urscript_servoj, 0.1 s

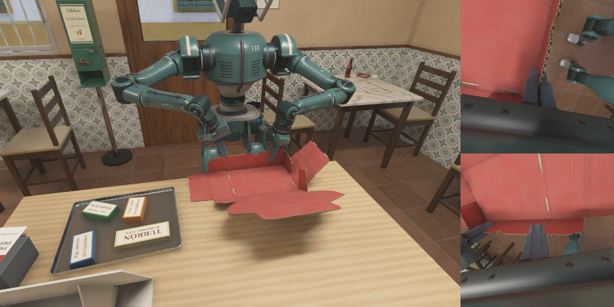R joints 74 51 -83 111 91 -69 56, 422 -127 967, 0 39 -92, 1 -92 -39, 0. L joints 67 36 -86 110 72 -76 -17, 393 72 903, 1 -20 -98, -100 0 -1, 3. Torso joints 454. Base. Camera 1209 -271 1474, -83 17 -54, 20 98 1
servoj([1.2866, 0.8857, -1.4495, 1.9294, 1.5895, -1.1988, 0.9812]) # right
rq_move(255) # right
servoj([1.1636, 0.6368, -1.4953, 1.9276, 1.2595, -1.3276, -0.2894]) # left
rq_move(249) # left
set_torso([0.454])
set_base([0.000, 0.000, 0.0000])

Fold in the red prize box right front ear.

servoj([1.2652, 1.0275, -1.4489, 2.0725, 1.5616, -1.1964, 0.9944]) # right
servoj([1.1620, 0.6359, -1.4951, 1.9225, 1.2636, -1.3262, -0.2936]) # left
rq_move(255) # left
set_base([0.000, 0.000, 0.0001])
